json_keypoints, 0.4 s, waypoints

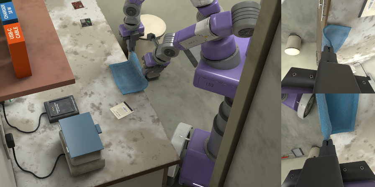R 67 -491 930, -3 -2 -100, 69 -73 0, 3. L 179 -381 935, -12 -46 -88, 67 -69 27, 2. Camera 1368 25 2164, -64 -23 -74, -37 93 4
{"right": {"points": [69.8, -488.6, 1050.3, 58.7, -483.2, 930.4, 74.3, -499.8, 930.3]}, "left": {"points": [193.4, -325.7, 1040.8, 186.4, -388.4, 938.1, 171.3, -373.0, 932.2]}}

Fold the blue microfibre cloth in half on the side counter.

{"right": {"points": [102.8, -526.9, 1028.2, 91.4, -521.3, 908.3, 107.7, -538.5, 908.3]}, "left": {"points": [235.1, -372.6, 1021.4, 222.2, -429.3, 915.8, 206.0, -412.7, 911.5]}}
